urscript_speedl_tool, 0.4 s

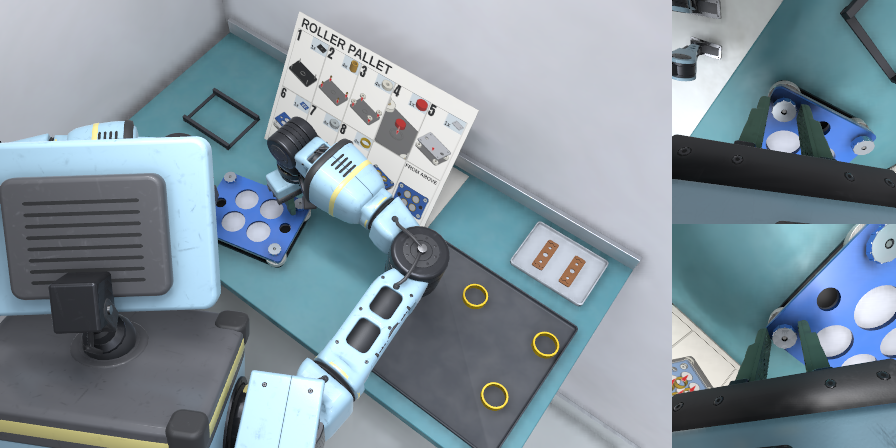R -93 1182 725, 0 100 0, -85 0 -53, 32. L -290 1180 691, 0 100 0, 17 0 99, 32. Base. Camera 1231, -2 87 50, 100 2 0

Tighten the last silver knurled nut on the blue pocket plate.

speedl(in_tool([0.000, 0.000, 0.000, 0.00, 0.00, -0.01]), a=5) # right
rq_move(254) # right
speedl(in_tool([0.000, 0.000, 0.000, -0.02, 0.01, 0.00]), a=5) # left
rq_move(254) # left
set_base([0.000, 0.000, 0.000])
